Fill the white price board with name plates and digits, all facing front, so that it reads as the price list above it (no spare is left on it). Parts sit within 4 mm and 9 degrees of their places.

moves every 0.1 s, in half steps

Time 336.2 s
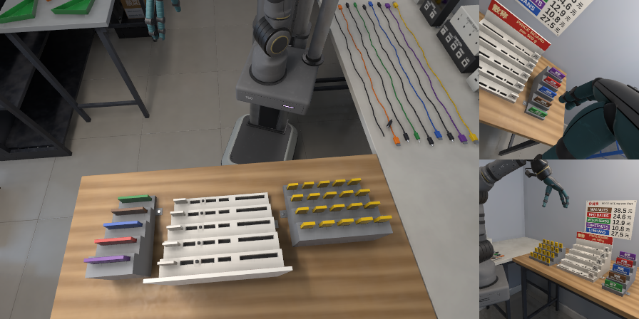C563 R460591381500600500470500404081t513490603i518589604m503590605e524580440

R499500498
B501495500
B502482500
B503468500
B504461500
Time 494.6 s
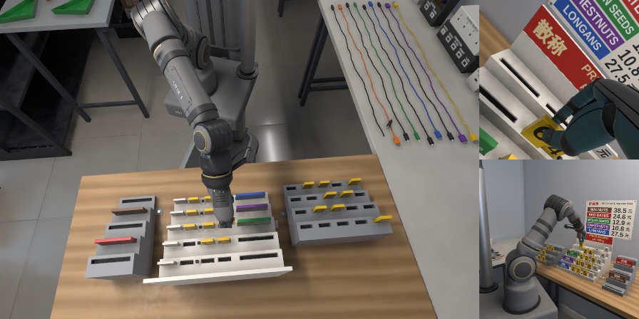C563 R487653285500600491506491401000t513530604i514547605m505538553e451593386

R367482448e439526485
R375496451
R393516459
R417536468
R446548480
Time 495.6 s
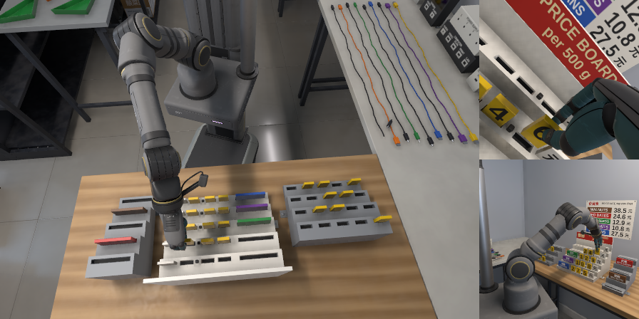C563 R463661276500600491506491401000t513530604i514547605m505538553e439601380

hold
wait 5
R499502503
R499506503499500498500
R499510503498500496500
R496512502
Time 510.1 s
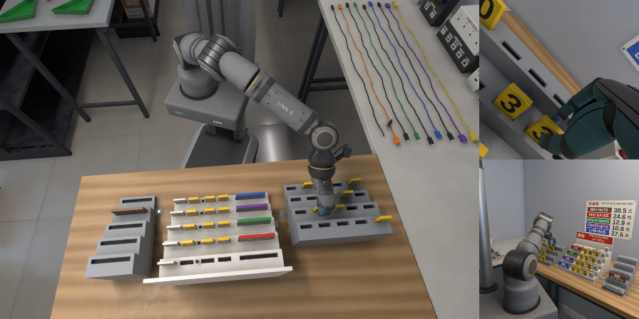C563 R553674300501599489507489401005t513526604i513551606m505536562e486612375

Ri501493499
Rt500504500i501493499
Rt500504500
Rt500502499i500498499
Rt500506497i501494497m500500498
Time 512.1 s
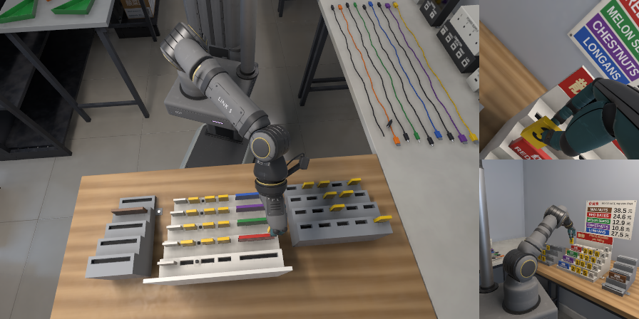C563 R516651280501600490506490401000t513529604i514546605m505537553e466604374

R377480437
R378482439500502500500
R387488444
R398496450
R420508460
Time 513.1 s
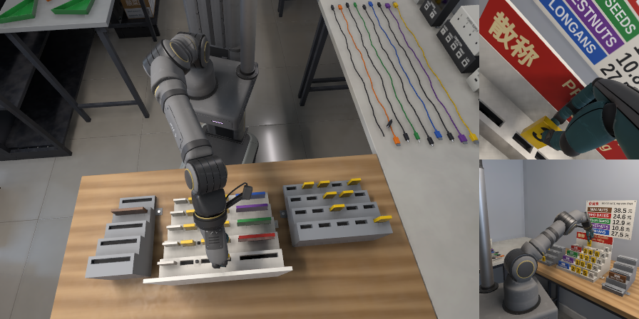C563 R487653265500600491506491401000t513529604i514546605m505538553e455610369

hold
R498500501
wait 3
R498504501501502497500
R498508501
R498514501500504496500
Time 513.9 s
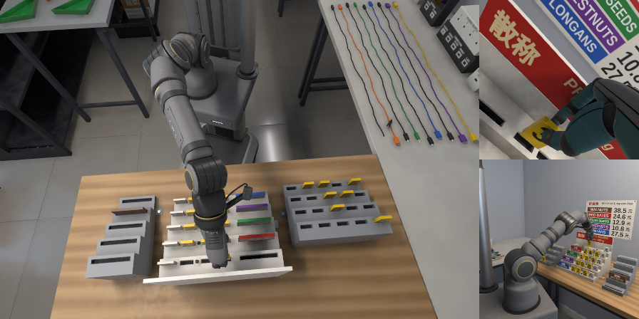C563 R488654265501600491505491401000t513529604i514546605m505538553e454610369

R498514501
R498514501
R498514501
R498514501
R498514501
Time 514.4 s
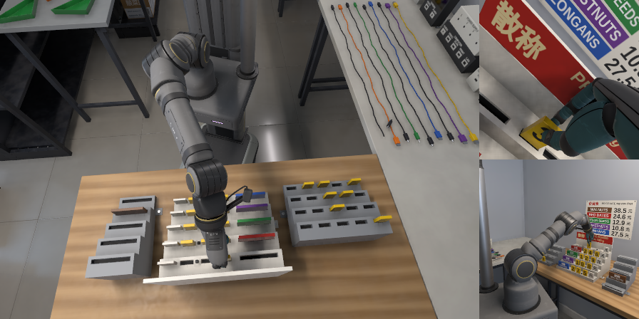C563 R488657265502600491504491401000t513529604i514546605m505538553e454610369

R498514501
R500514500
hold
hold
R498500501
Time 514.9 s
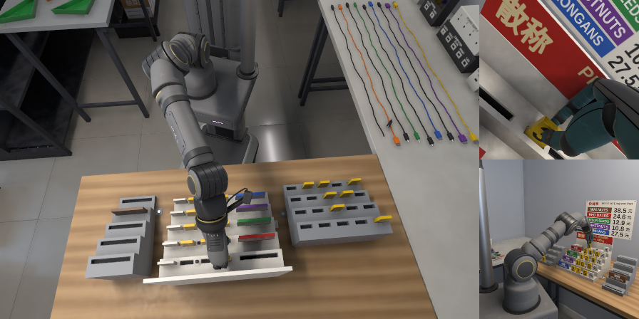C563 R488659265502600491504491401000t513529604i514546605m505538553e454611369

hold
hold
Rt501505499i501495498
Rt500501500i500498500
Rt500499500i500501500
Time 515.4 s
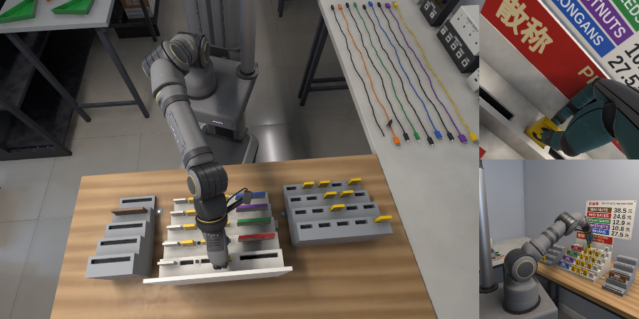C563 R488659265502600491504491401000t513529604i514546606m505538553e454611369

Rt500499500i500501500
Rt500498500i500502500
Rt500498500i499503500
Rt500495500i499507500m500500502
Rt500497500m500498503
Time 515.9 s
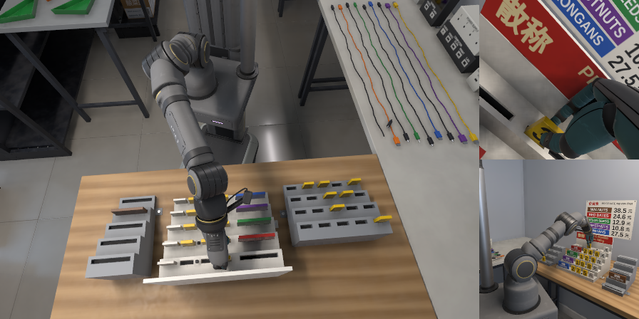C563 R488660265502600491504491401005t513526604i513550606m505538553e454611369

Rt500499500m500497505
Rm500499505
R498496501
R498484501
R502470504m500500502
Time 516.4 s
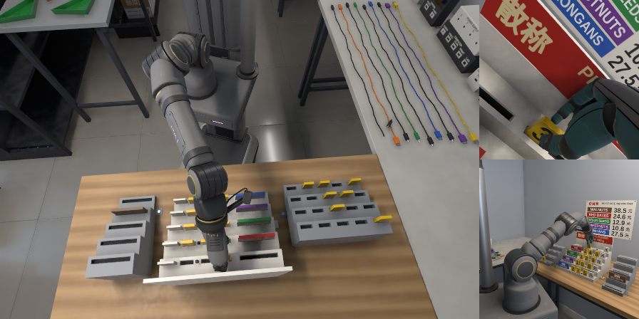C563 R488659265502600491504491401008t513524604i513554606m505536559e454611369

R516454513m500500502
R537452530
R565470551500498500500m500500502e514462527
R586494570m500501501e519456533
R599518580m500501501e524458536
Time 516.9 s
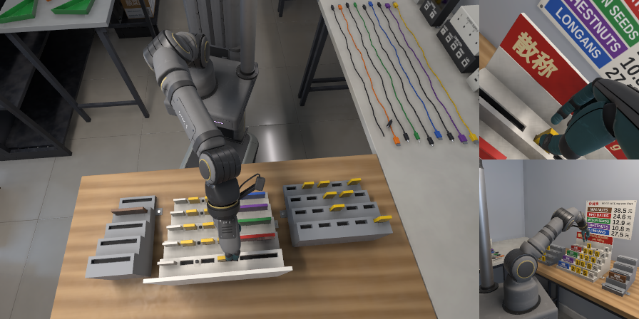C563 R496653272502600491504490401008t513524604i513554606m505536562e456605373

R605532583e534462533
R606540585498498501500e539468529
R605542583
R605542583
R605542583
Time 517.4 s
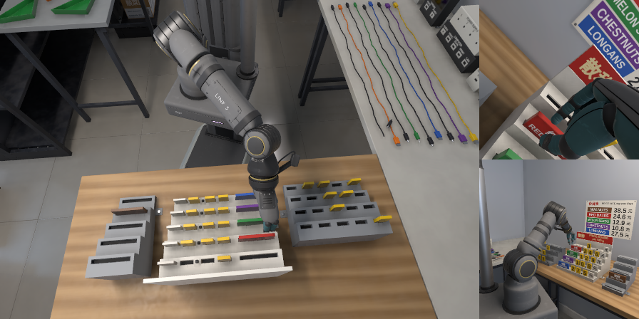C563 R517660288502599489505489401008t513524604i513554606m506537562e464599379

R605542583
R605542583501498502500
R605542583
R605542583
R605542583
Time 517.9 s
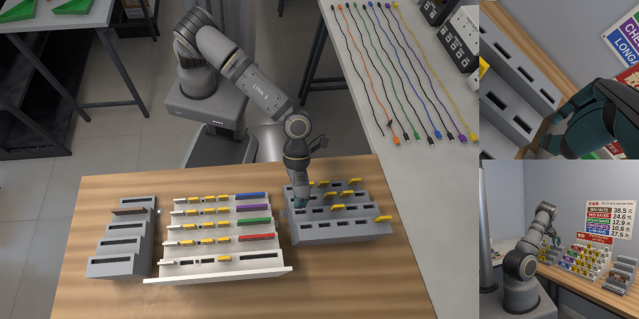C563 R539669305501599490506490401008t513524604i513554606m506537562e475599381

R604542582e559524501
R602546581500498500500e561532500
R598548576e563536499
R582556565e559538501
R562560549e552538500
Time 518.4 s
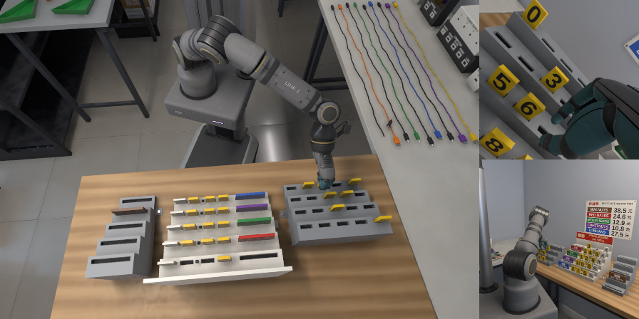C563 R559678320501599490507490401008t513524604i513554606m506537562e487605382

R537562530e538534497
R517556514e524528494
R504542505
R499528503
R498512501
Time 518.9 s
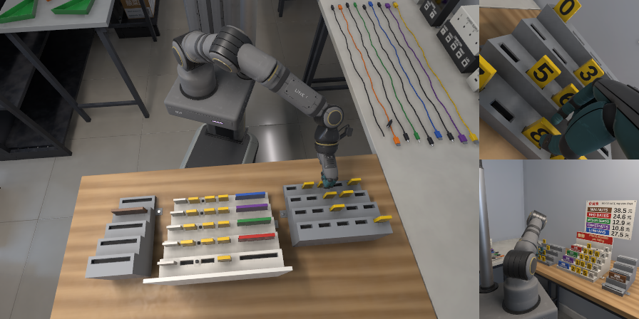C563 R564689324501599490507490401008t513524604i513554606m506537562e493610381

R498504501498498501500
hold
hold
hold
Rt500503500i500495500
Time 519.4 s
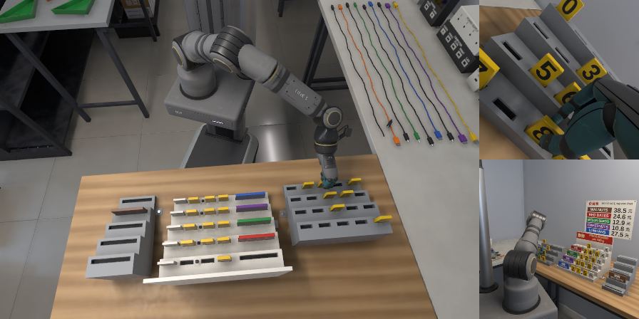C563 R564689324500599489508489401008t513525604i513554606m506537562e493610381

Rt500505500i501494500
Ri501493500
Rt500504500i501493500
Rt500504500i501493499
Rt500501500i500497499
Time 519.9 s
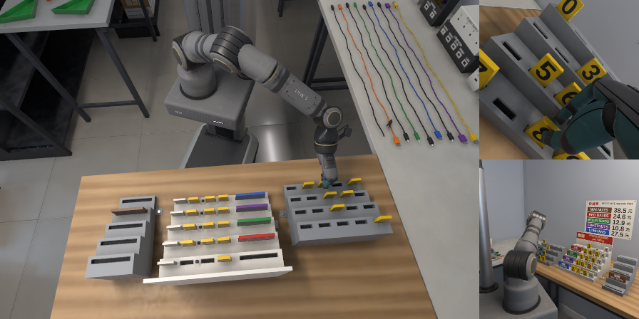C563 R564689324500599489508489401000t513529605i514546606m505537562e493610381

Rt501505498i501494497m500500499
Rt501509497i502491497m500500497
R497496499
R497484499m500500497
R497466499m500500497
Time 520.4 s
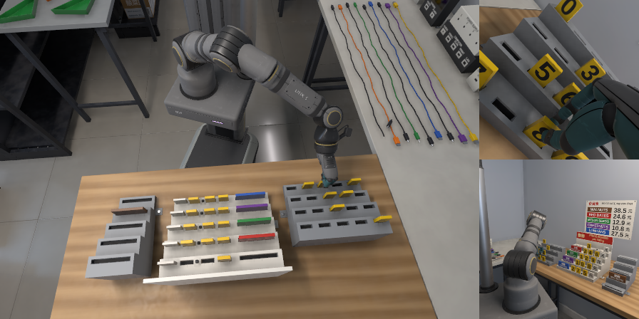C563 R564688324500599489508489401000t513530604i515546606m506537559e493610381

R492440497
R483418490
R459404474m500500497
R433402455
R411414438502502499500
